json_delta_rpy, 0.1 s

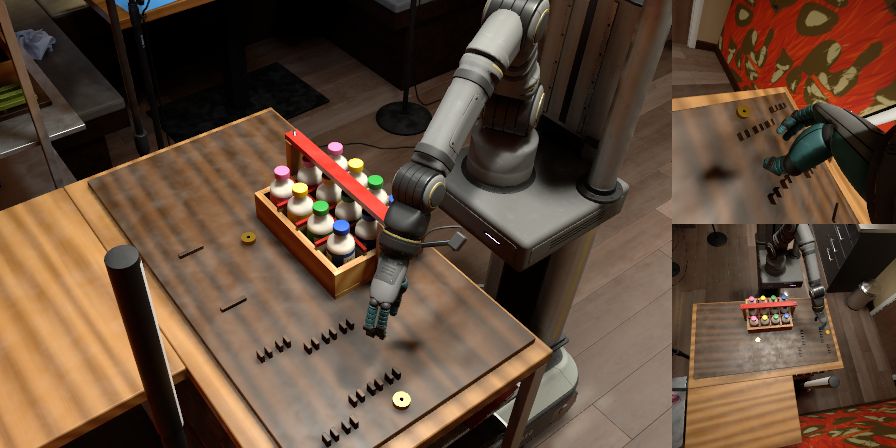R 515 204 110, -1 0 -100, 92 39 -1, 36, tips 12 15 105, 20 64 105, 6 64 105. Base. Camera 994 734 977, -43 -59 -68, -81 58 0

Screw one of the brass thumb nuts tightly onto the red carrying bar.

{"arm": {"position": {"x": 6.9, "y": 17.4, "z": -10.0}, "rotation": {"roll": 0.0, "pitch": 0.0, "yaw": 1.6}}}
